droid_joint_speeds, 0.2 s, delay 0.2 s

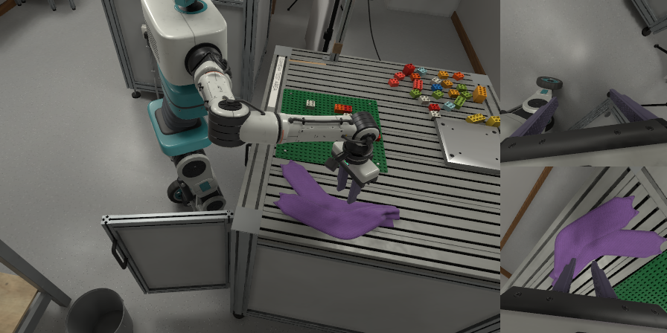R joints 42 113 -50 92 106 -76 -17, 305 -642 1034, 13 -5 -99, -3 100 -6, 38. L joints 53 61 -122 105 38 -41 9, 235 331 623, 0 1 -100, 92 40 0, 128. Torso joints 402. Base. Camera -195 -1000 1790, 29 56 -77, 91 -40 5

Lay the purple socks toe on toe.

[0.23, 0.49, -0.35, 0.58, 0.07, 0.02, -0.61, 0.70, 0.00, 0.00, 0.00, 0.00, 0.00, 0.00, 0.00, 0.00, 0.000, 0.000, 0.000, 0.00]
